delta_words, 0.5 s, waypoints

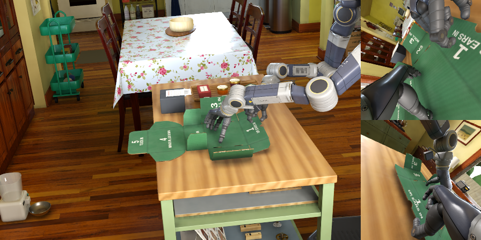R 246 836 1814, -19 97 -16, -69 -25 -68, 35, tips 18 12 109, 15 81 111, 6 44 74, -10 40 66, -21 39 60. L 86 851 1763, -32 95 -2, 18 4 -98, 96, tips 12 10 122, 21 -101 125, 4 -106 125, -12 -107 121, -28 -105 102. Base. Camera 866, -3 40 91, 100 7 0

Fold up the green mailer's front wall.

R left 9 up 9 tipnear 1 ccw 1 tipleft 3 close 15t494511497i500500499m500500500l500500500 L right 6 down 17 near 1 tipnear 1 cw 1 tipright 2 close 12t510498501i507510502m500501500r500501501l500500500 B500500500
